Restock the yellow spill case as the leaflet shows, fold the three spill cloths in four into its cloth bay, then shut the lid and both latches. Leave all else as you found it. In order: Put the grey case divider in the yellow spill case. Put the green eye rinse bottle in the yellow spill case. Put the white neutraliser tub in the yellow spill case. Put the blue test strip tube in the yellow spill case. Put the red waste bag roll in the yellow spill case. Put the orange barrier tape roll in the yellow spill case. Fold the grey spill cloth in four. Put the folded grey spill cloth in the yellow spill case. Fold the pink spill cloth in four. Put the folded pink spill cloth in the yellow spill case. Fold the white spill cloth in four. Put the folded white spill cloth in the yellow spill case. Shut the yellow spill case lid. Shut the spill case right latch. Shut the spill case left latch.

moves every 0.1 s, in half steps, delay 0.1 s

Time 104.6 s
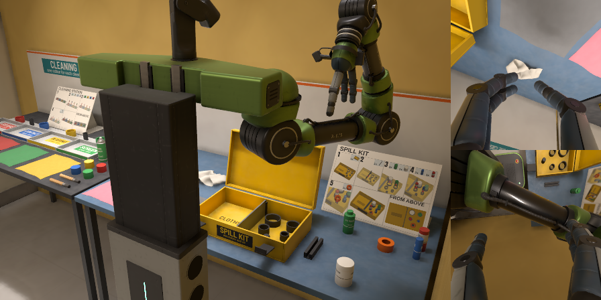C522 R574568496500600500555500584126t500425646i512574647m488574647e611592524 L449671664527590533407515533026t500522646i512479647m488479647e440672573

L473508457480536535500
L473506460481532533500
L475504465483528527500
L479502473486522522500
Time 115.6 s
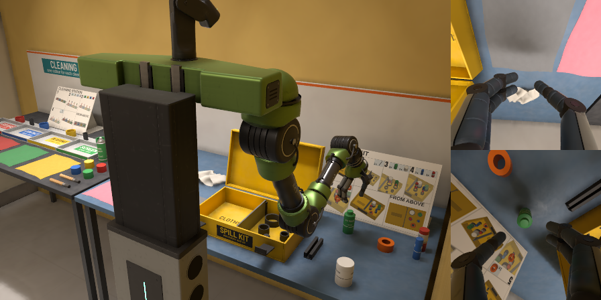C522 R623686586500600501409501458066t500458645i512541646m488541646e557666516 L443673655510598515416500555026t500522646i512479647m488479647e441673572

hold
hold
R500508500
R501522503
R503540507
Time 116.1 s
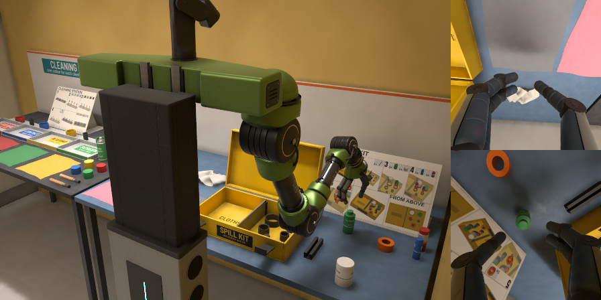C522 R622687586500600500409500458066t500458645i512541646m488541646e557666516 L443672655510598515416500555026t500522646i512479647m488479647e441673572

R506554509
R506562509
R506564509
R504560505
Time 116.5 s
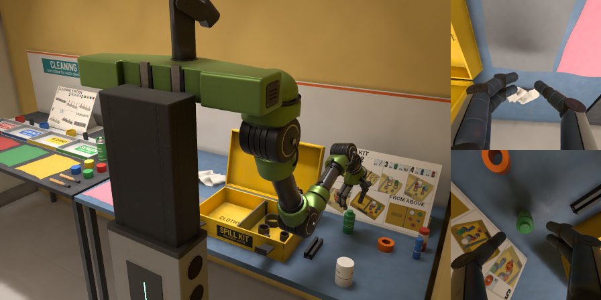C522 R623696588500600500409500458066t500458645i512541646m488541646e556667516 L443673655510598515416500555026t500522646i512479647m488479647e441673572

R502556501500500500500
R500552500
R499550497
R498542499
